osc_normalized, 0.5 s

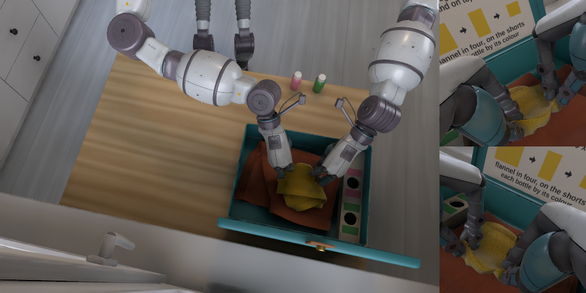R 874 205 848, 9 28 -96, 100 -2 9, 0, tips 22 45 154, 30 64 155, 7 63 154. L 891 295 847, 1 -30 -95, -90 42 -14, 2, tips 22 -43 154, 31 -65 156, 6 -66 154. Camera 1217 38 1873, -37 -4 -93, 0 100 -4

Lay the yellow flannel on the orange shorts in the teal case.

[-0.128, 0.025, -0.156, 0.000, 0.000, 0.000, 1.00, 0.000, 0.000, 0.000, 0.000, 0.000, 0.000, 0.000, 0.000, 0.000, -0.125, 0.026, -0.157, 0.000, 0.000, 0.000, 1.00, 0.000, 0.000, 0.000, 0.000, 0.000, 0.000, 0.000, 0.000, 0.000]
